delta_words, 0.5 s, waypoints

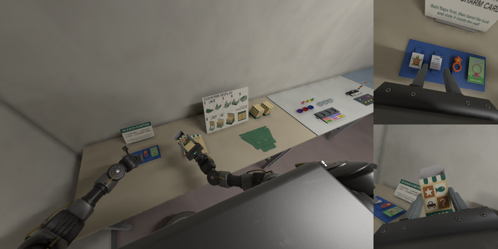R -17 650 439, -66 -25 71, 72 -48 51, 60. L -342 794 381, -20 84 51, 93 0 36, 40. Base. Camera 1634, 0 75 66, 100 0 0

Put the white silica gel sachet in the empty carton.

R down 1 tipaway 0 close 3 L left 4 down 17 away 10 tipaway 0
